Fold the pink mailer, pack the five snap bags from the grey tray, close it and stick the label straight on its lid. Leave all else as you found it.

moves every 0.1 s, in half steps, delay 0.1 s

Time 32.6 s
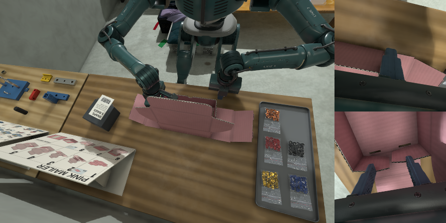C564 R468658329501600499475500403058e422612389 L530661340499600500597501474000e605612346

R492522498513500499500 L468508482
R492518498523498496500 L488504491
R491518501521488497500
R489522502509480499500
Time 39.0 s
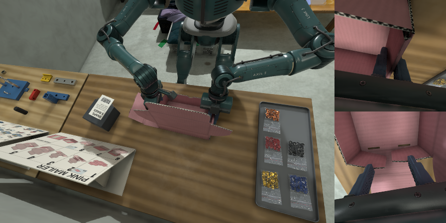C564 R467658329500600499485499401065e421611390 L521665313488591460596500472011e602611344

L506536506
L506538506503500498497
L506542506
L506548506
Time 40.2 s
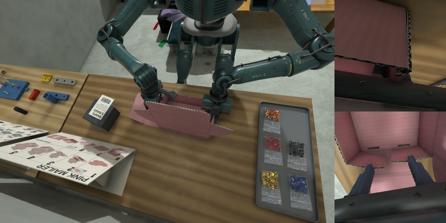C564 R467658329500600499485499401065e421611390 L522672314487590459596501472011e603614345

L503542498497500499500
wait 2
R499526503503500501504
R500522504
R500520504
R502518503
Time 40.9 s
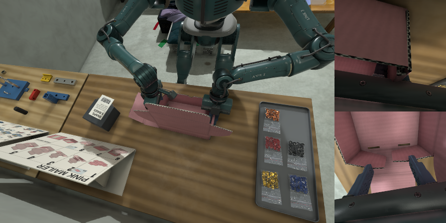C564 R467657330500600499484499401068e421611390 L522672314487590459596501472010e603614345

hold
hold
hold
R500520500500500500497 L505542497496500493495
R500522500 L507540496494500490495
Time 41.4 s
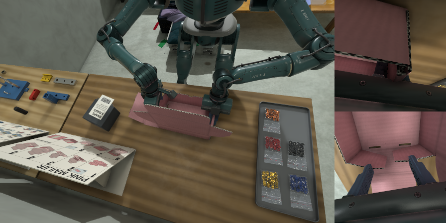C564 R467657330500600500484500401068e421611390 L522672314487590459596501472010e603614345

L509540495494500490495
R499524498
hold
L507540496495498491495
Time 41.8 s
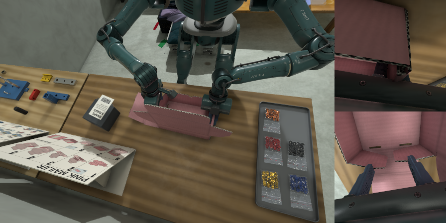C564 R467657330500600500484500401065e421611390 L522672314489590459596499472009e602613345

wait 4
L498504497500500500500
hold
hold
hold
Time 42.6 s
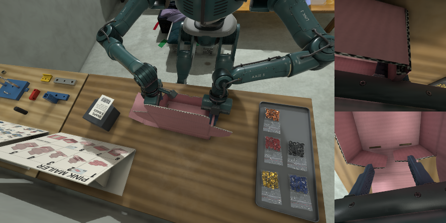C564 R467657330500600499484499401065e421611390 L522672314489591459596499472008e603614345

hold
L499502498500500500500
hold
hold
hold
L499502498
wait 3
L499502498500500500515
hold
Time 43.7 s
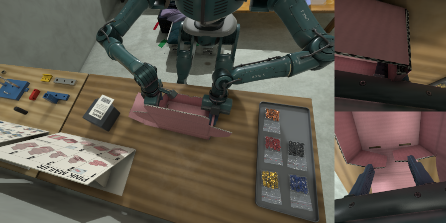C564 R467657330500600499484499401065e421611390 L522671314489591459596500472008e603614345

L499502498500500500495
L501506497500500500491
hold
hold
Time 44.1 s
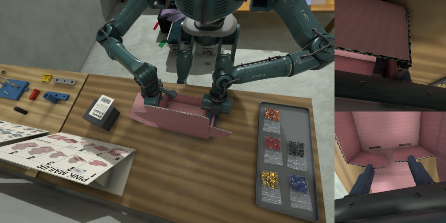C564 R467657330500600499484499401065e421611390 L522671314488591460596500472010e603613345

hold
hold
L502524499499500498505
L504540500
hold
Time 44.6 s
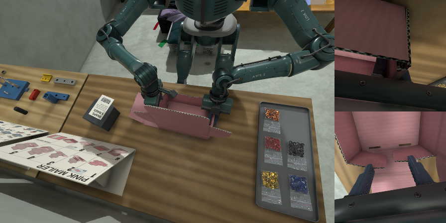C564 R467657330500600499484499401065e421611390 L522671313488590459596500472014e603614345

hold
hold
hold
L505520497
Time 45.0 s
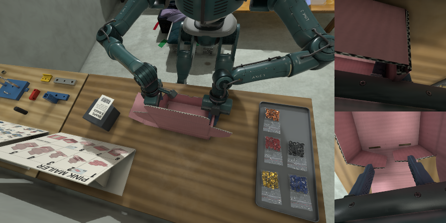C564 R467657330500600499484499401065e421611390 L522672314488591461596501472014e603614345

L505510497
L505498497
L504490495
L502490496
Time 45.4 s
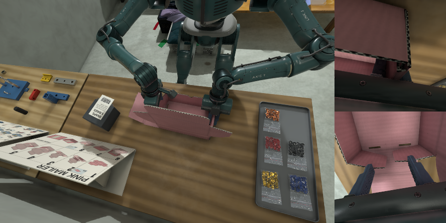C564 R467657330500600499485499401065e421611390 L522671314489591461596500472014e603614345

hold
hold
L501502497500500500500
hold
